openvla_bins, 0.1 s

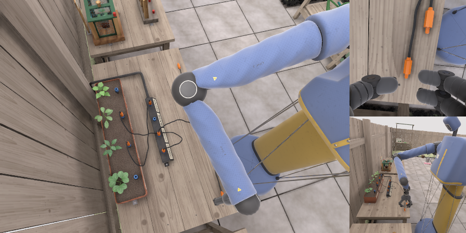R 260 403 1041, -4 37 93, 94 -29 16, 28, tips 0 -26 159, 15 24 160, -15 24 160. Base. Camera 1170, 5 -37 -93

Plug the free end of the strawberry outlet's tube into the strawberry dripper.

127 130 137 128 130 131 46 128 128 128 128 128 128 128 128 128 128 128 128
